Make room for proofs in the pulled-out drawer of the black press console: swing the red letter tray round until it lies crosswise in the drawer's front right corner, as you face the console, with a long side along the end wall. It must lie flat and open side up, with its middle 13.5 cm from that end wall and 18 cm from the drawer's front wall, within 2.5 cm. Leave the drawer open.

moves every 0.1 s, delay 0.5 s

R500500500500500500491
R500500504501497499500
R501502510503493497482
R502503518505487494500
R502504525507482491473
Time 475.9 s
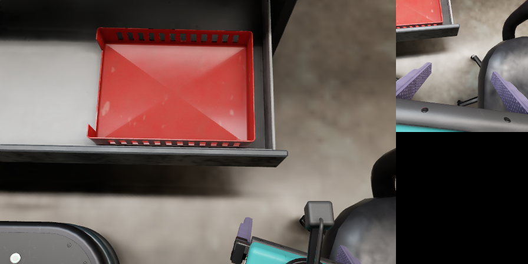C573 R541654259518594530595491471128e504587233

R503504532509478487500
R504503537510475484491
R504503538509475481500
R504502539509475479491
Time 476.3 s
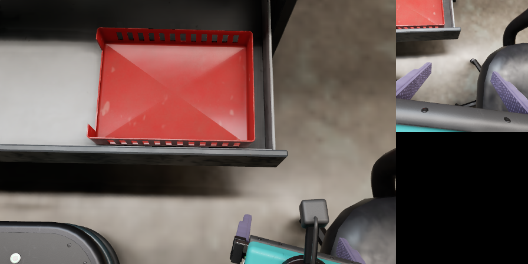C573 R542654262518592534597489478125e504588233

R504502538507476478500
R504502538506477476491
R502504539504477475500
R500506538502478474491
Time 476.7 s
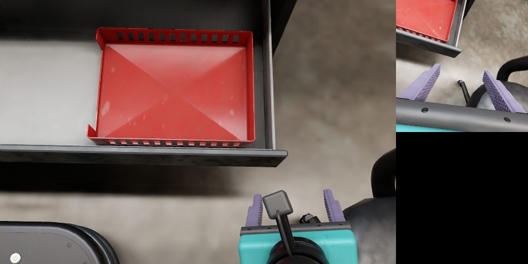C573 R543656276521583552595470509092e504594234

R499507538500479474500
R498508538498479474492
R497509538497478474500
R497510536496478474491
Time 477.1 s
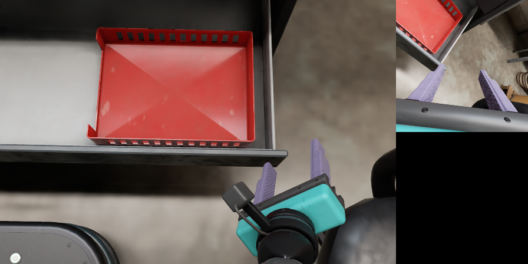C573 R544657295525567570567436537074e503605240

R496512536494479475500
R496513536493479475491
R496513535493478475500
R497513534493478475491
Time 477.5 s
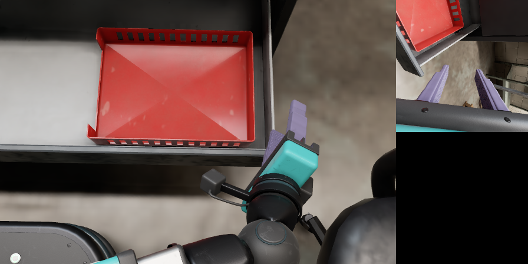C573 R543660310526559576530420552057e502611247

R496515535493478476500
R496516535493477476500
R497518535493476477500
R497520536494476477500
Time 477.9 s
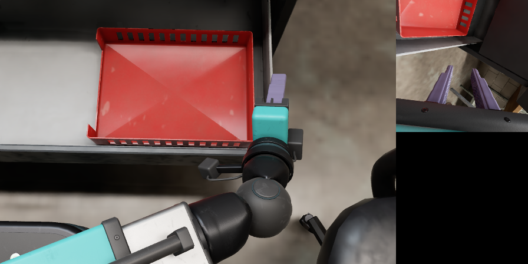C573 R542666325523556580481422560039e503618258

R497523536494476478500
R497525535495477479500
R496525533496478481500
R496524529497480484500
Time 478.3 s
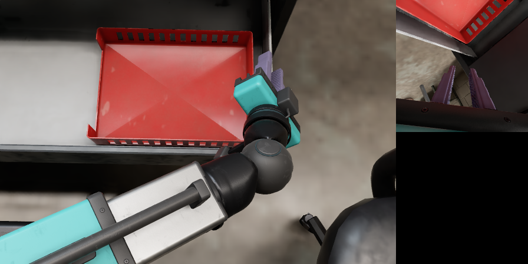C573 R540672340516557581436444552030e507624271

R496520525497484487500
R496517520498487490500
R496513515499490492500
R498509510499493495500
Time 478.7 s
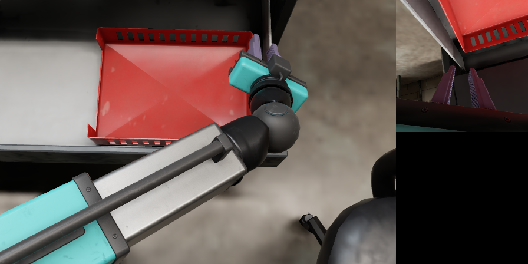C573 R538684357505560580406476524030e515633288

R499505505499496497500
hold
hold
R500501500
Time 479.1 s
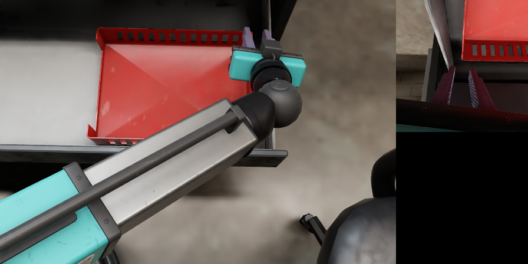C573 R536691366499561579401491506030e518638296

R501507499
R501513499
R501516499
R501515499
R501512499
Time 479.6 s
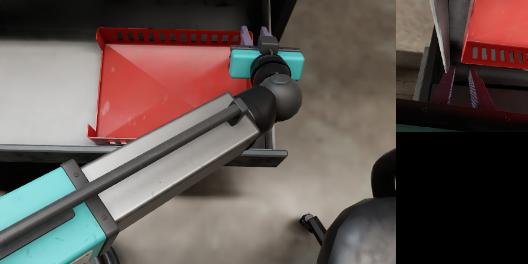C573 R536693368497562578400495501030e519640299

R500508500
hold
R500501500
R500500500500500500470
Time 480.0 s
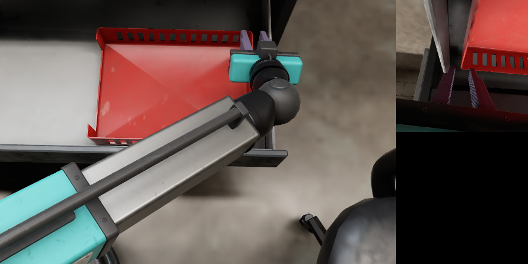C573 R536697368497562578400495501030e519644299

hold
hold
hold
hold
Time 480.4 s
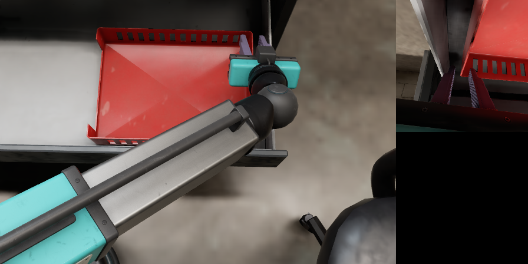C573 R536701367497562578400495501030e520648299

hold
hold
hold
hold
hold
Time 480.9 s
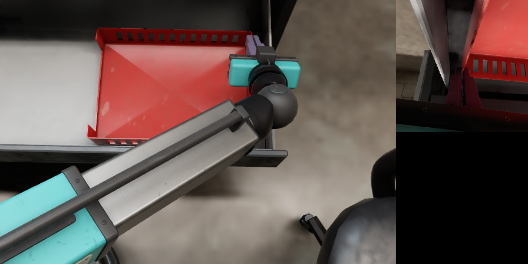C573 R536701367497562578400495501003e520648299

R504500499500503500500
R508500498500507500500
R508500496500513500500
R506500495500517500500
R501500493500518500500
R498500491500518500500
R496500487500519501500
R496500484500519501500
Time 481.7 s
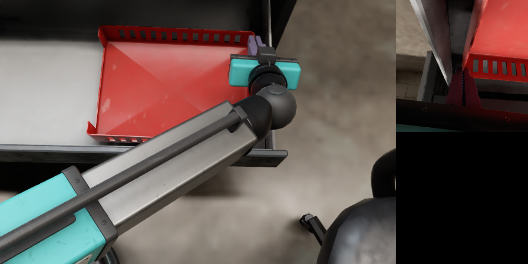C573 R538701367501562578400495505003e519648299

R496500482500519500500
R496500481500518500500
R497501483499515501500
R498500485500512501500
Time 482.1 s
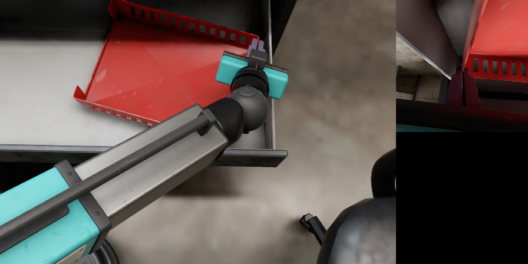C573 R539701364522562576405495531003e506647297

R498500487500511501500
R498500487500509501500
R499500489500508501500
R499500490500507501500
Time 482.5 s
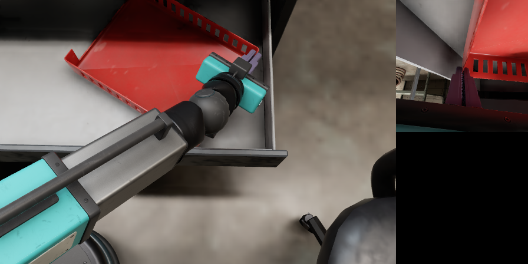C573 R537701356544562565419495559003e489646295

R499500490500507501500
R499500490500507501500
R499500489500508501500
R499500489500508501500
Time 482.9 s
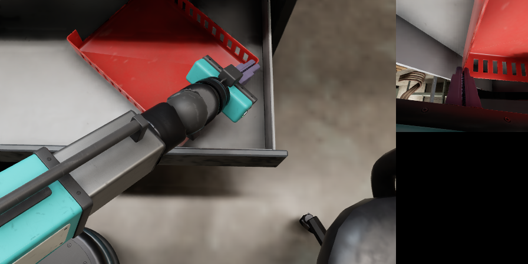C573 R537701351552562559428495569003e485646294

R498501487499508501500
R498500485499510501500
R498501482500511501500
R499500480500513501500
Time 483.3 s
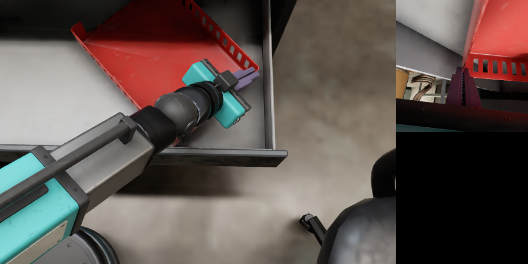C573 R536701346558562553436495576003e480646293

R499500474500516501500
R500500469500518501500
R500500466500519501500
R501500466500518501500
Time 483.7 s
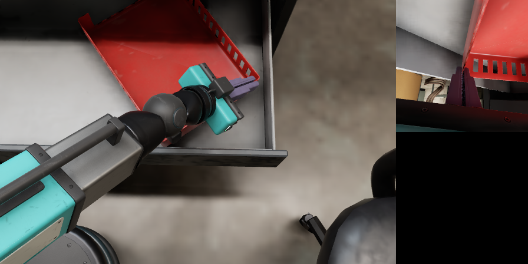C573 R536701340565562545446495584003e475646292

R502500468500517500500
R502500472500515501500
R501500477500513501500
R501500481500510500500
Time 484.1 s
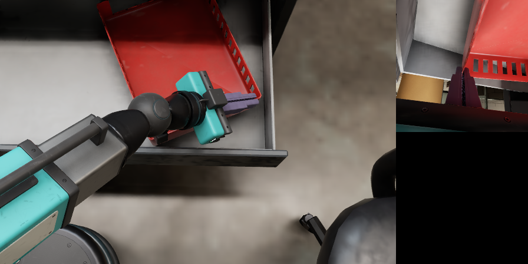C573 R536701330573562531465495593003e471645292

R500500487500507500500
R500500491500505501500
hold
hold
